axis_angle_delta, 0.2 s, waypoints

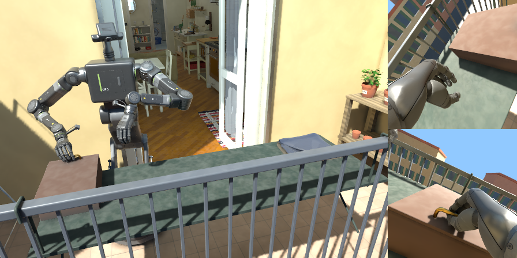R 412 -204 885, 48 39 -79, 81 14 56, 0, tips 15 44 123, 21 52 125, 4 47 123, -13 51 122, -28 50 109. L 432 92 978, 0 0 -100, -91 42 0, 21, tips 15 -29 124, 21 -65 125, 4 -64 125, -12 -65 122, -27 -67 109. Base. Camera 1763 335 1623, -90 9 -42, 11 99 -4

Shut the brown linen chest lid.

right position: 0.0 -0.1 0.2; rotation: 0.41 0.91 0.03 0.9; thumb: 0.2 1.9 -0.8; index: -0.1 -1.0 -0.4; middle: 0.0 -0.1 -0.1; ring: 0.1 -0.6 -0.2; little: 0.0 0.0 0.0
left position: 0.0 0.0 0.0; rotation: 0.55 0.84 0.02 0.1; gripper: 2.1; thumb: 0.0 0.0 0.0; index: 0.0 -0.1 0.0; middle: 0.0 0.0 0.0; ring: 0.0 0.0 0.0; little: 0.0 0.0 0.0
base: 0.0 0.0 0.0
